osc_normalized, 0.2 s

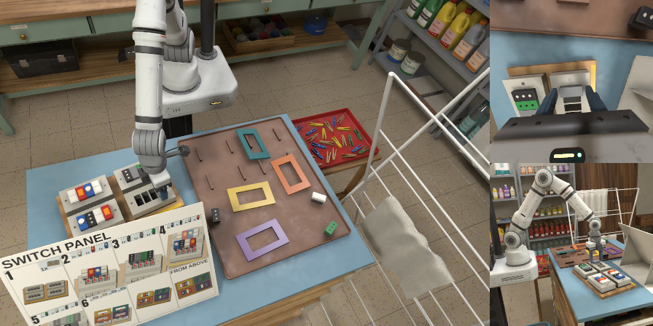R 521 -173 918, 1 1 -100, 98 18 1, 55. Base. Camera 1052 -190 1779, -51 28 -81, 35 93 10

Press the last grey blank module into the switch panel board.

[0.000, 0.000, 0.000, 0.000, 0.000, 0.000, 0.01, 0.000, 0.000, 0.000]
